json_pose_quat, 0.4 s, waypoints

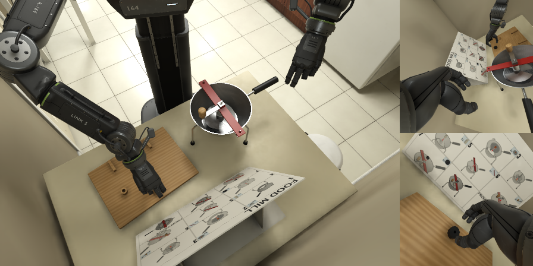R 586 -61 67, 0 0 -100, 88 48 0, 38, tips 12 14 104, 20 65 106, 5 65 106, -8 34 55, -18 33 50. L 416 348 305, 0 0 -100, -85 53 0, 36, tips 12 -15 105, 20 -64 105, 5 -64 106, -8 -34 56, -18 -33 50. Base. Camera 849 50 857, -47 5 -88, 13 99 -1
{"right": {"position": [0.586, -0.061, 0.067], "rotation": [0.000, -0.510, -0.860, 0.000], "gripper": 0.038, "thumb": [0.012, 0.014, 0.104], "index": [0.020, 0.065, 0.106], "middle": [0.005, 0.065, 0.106], "ring": [-0.008, 0.034, 0.055], "little": [-0.018, 0.033, 0.050]}, "left": {"position": [0.416, 0.348, 0.305], "rotation": [0.001, 0.483, -0.876, -0.002], "gripper": 0.036, "thumb": [0.012, -0.015, 0.105], "index": [0.020, -0.064, 0.105], "middle": [0.005, -0.064, 0.106], "ring": [-0.008, -0.034, 0.056], "little": [-0.018, -0.033, 0.050]}, "base": [0.000, 0.000, 0.000]}

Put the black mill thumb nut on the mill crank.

{"right": {"position": [0.587, -0.062, 0.026], "gripper": 0.039, "middle": [0.005, 0.064, 0.106]}}
